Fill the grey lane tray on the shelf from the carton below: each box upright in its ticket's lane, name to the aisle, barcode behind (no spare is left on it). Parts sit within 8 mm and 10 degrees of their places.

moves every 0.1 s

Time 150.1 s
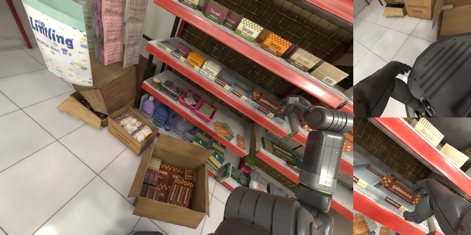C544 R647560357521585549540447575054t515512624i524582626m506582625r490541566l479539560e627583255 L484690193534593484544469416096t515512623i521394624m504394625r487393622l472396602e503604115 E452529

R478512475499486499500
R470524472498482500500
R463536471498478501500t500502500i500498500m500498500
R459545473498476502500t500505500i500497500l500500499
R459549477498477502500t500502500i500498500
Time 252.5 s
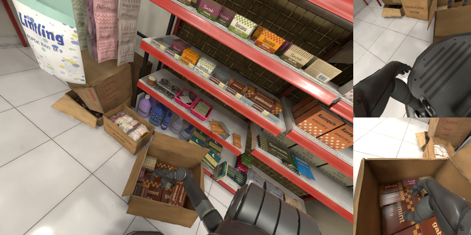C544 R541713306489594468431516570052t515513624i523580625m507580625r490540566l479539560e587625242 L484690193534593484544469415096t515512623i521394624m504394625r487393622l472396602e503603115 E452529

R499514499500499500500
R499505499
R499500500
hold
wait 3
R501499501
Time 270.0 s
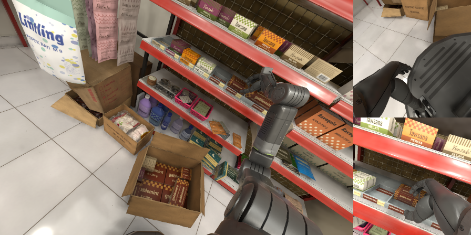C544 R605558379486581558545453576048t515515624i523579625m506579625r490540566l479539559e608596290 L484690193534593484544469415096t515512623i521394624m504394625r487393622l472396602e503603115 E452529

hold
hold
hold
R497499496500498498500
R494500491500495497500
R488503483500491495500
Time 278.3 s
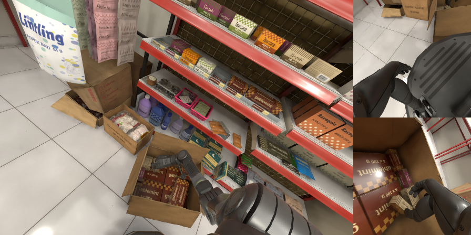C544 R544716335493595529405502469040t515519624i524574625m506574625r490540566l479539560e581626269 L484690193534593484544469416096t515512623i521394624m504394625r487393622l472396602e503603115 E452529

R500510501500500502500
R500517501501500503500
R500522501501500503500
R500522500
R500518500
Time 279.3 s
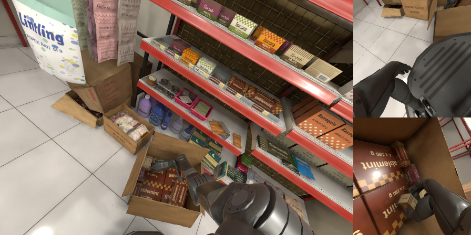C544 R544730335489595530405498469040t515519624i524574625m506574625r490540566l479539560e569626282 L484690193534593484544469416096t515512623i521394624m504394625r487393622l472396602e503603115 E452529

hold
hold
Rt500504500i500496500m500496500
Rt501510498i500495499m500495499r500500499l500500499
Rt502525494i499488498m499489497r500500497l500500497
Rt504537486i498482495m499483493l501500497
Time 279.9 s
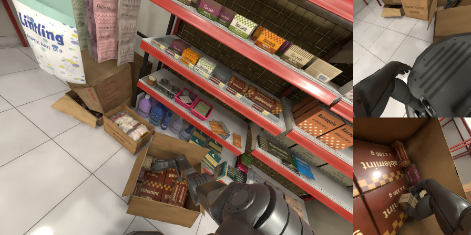C544 R544730335489595530405499469025t516529623i523569625m506569624r490540565l478539558e569626282 L484690193534593484544469416096t515512623i521394624m504394625r487393622l472396602e503603115 E452529

Rt499497501i500501500m500500501r500500501l501500501
Rt500503499i500496499m500496499r499500500l501500500
Rt501515496i499490498m500491498r500501498l500500499
Rt503530488i498484495m500485494r500500497
R499499500t504535485i498483495m499484493r500500497l500500498
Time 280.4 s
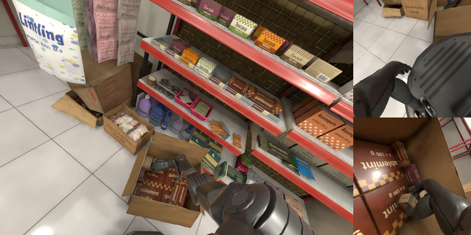C544 R544730335489595530405499469024t516529623i523568625m507568624r490540563l479539557e569626282 L484690193534593484544469416096t515512623i521394624m504394625r487393622l472396602e503603115 E452529

Rt504535484i498482494m499483493r500500497l501501498
Rt504537483i498479493m499481492l501501498
Rr500500497l501501498
R501497498r500500497l500500498
R503495495l500500498
R503489494r500501498l500500498
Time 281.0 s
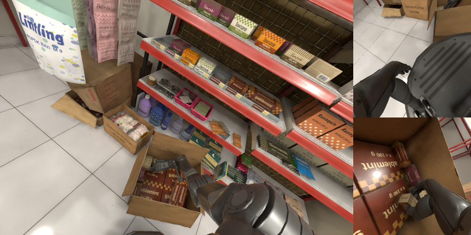C544 R544729334489595530405499469023t516529623i524567625m506567624r490540558l479540553e570626280 L484690193534593484544469416096t515512623i521394624m504394625r487393622l472396602e503603115 E452529

R502478496
R501469498
R501464499r499501499l500501499
R500468500
R500476500
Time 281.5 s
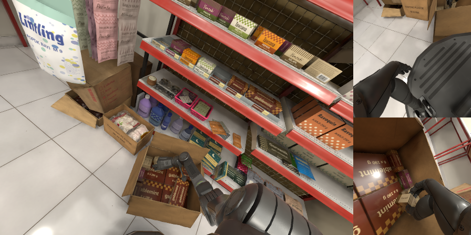C544 R544715333489595530405499469023t516529623i524567625m506567624r490542557l479541551e582626267 L484690193534593484544469415096t515512623i521394624m504394625r487393622l472396602e503603115 E452529

R500486500i497481494r500501499
R500493500
hold
hold
hold
R499495498500502500500
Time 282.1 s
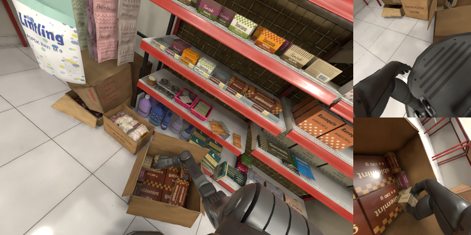C544 R544712333489595530405499469023t516529623i523568625m506567624r490542556l478541551e584626266 L484690193534593484544469416096t515512623i521394624m504394625r487393622l472396602e503603115 E452529

R498489496500505501500
R496480492500510501500
R495472489500515501500
R493465487499519502500
R493459488499521503500e507497459
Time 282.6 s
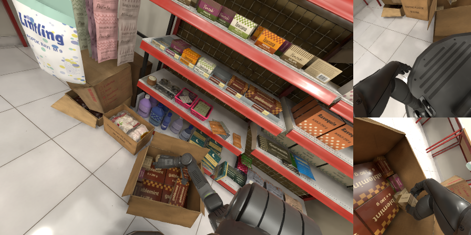C544 R543701329493595531401497489023t516529623i523568625m506567624r490542556l478541551e589625253 L484690193534593484544469416096t515512623i521394624m504394625r487393622l472396602e503603115 E452529

R493454491498522504500e501498460
R495451494498523504500e505495468
R495449499497524505500e510492477
R495447503496524506500e511491485
R496444507496524507500e509493493
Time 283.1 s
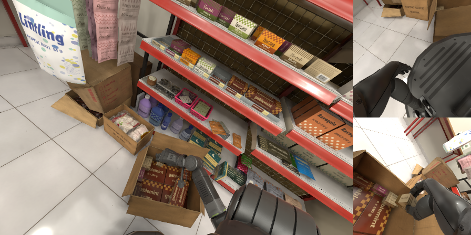C544 R540679327498596528404490526023t516529623i523568625m506567624r490542556l478541551e593622238 L484690193534593484544469415096t515512623i521394624m504394625r487393622l472396602e503603115 E452529

R496444511495524508500e502499498
R497444517494525508500e495505507
R497442522494525508500e493507519
R497442527493525507500e487510531
R497444530493525507500e479513541
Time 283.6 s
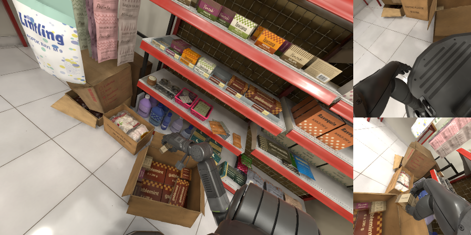C544 R538647336495598519429483569023t516529623i523568625m506567624r490542556l478541551e591624245 L484690193534593484544469415096t515512623i521394624m504394625r487393622l472396602e503603115 E452529

R497449528494522505500e476512544
R497459521495518503500e481507542
R497468514497513502500e487502533
R497479507498508502500e492500521
R498489502499503501500e496500510
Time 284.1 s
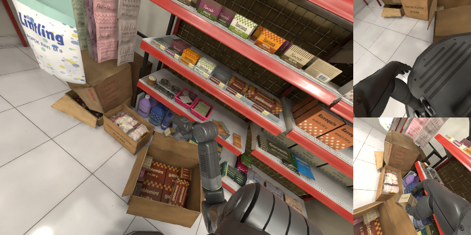C544 R537628346493599513453486587023t516529623i523568625m506567624r490542556l478541551e582627262 L484690193534593484544469415096t515512623i521394624m504394625r487393622l472396602e503603115 E452529

hold
R500498500
hold
hold
hold
Rt503537482m499482493r500501500 B502502499
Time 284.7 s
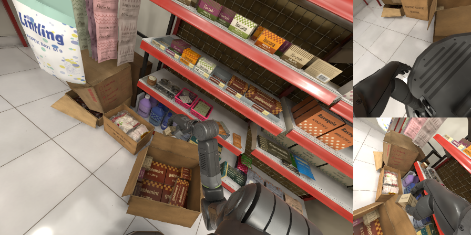C544 R537627346493599512454486588023t516529623i523568625m506567624r490542556l478541551e582627263 L484690193534593484544469416096t515512623i521394624m504394625r487393622l472396602e503603115 E452529

R500499499 B508508497
B516517494
B524527491
B532535488
B538541486
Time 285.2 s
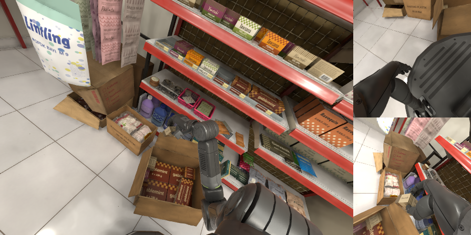C544 R536627346493599512454486587023t515530623i523568625m506568625r490543556l478541551e581627263 L483690193534593484544470415096t515512623i521394624m504394625r487393622l472396602e502603115 E452529

B542545485
B546548483
B547549483
B546549483
B542546484
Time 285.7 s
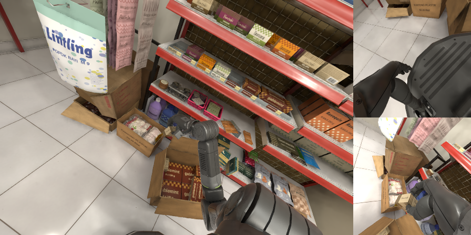C544 R537627346493599512454486588023t515530623i523568625m506568625r490543556l478541551e579627263 L484690193534593484544469416096t515512623i521394624m504394625r487393622l472396602e500603115 E452529

B538541486
B533535488
B526527491
B518519493
B509510496
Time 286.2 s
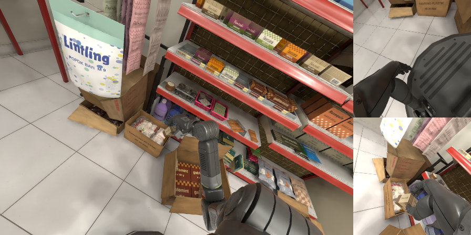C544 R537627346494599512454486588023t515530623i523568625m506568625r490543556l478541551e583627263 L485690193534593484544469415096t515512623i521394624m504394625r487393622l472396602e504603115 E452529

B506503497
B513502496
B527504492
B540506487
B551507483
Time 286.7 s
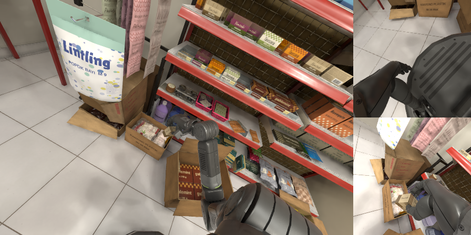C544 R536627346493599513454486587023t515530623i523568625m506568625r490543556l478541551e581627264 L484690193534593484544470415096t515512623i521394624m504394625r487393622l472396602e503604116 E452529

B558509481
B563510479
B566510479
B564509479
B560509480
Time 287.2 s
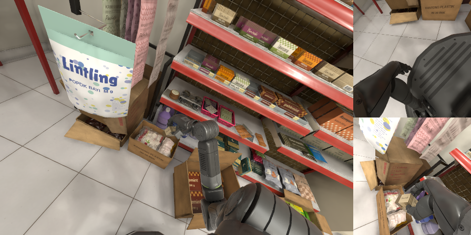C544 R537627346493599512454486588023t515530623i523568625m506568625r490543556l478541551e582627263 L484690193534593484544469416096t515512623i521394624m504394625r487393622l472396602e504603115 E452529

B553508482
B544507485
B533505489
B520503494
Ri499480493m499480492
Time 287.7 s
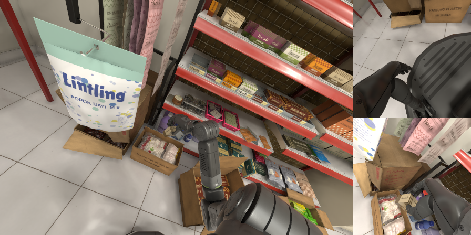C544 R538627345494599512454486588023t515530623i523568625m506568625r490543556l478541551e583627263 L485690192534593484544469415096t515512623i521394624m504394625r487393622l472396602e504603114 E452529

hold
hold
hold
hold
hold
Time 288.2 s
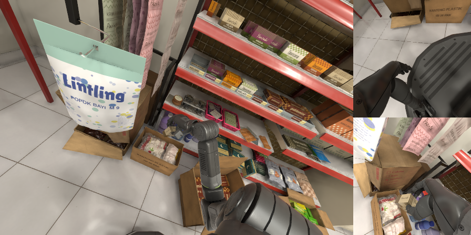C544 R537627346493599512454486588023t515529623i524567625m505567625r490543556l478541551e582627263 L484690193534593484544469416096t515512623i521394624m504394625r487393622l472396602e503603115 E452529

hold
R501494502501501499500
R503488505502503499500
R505480511505505497500
R506474516508508496500
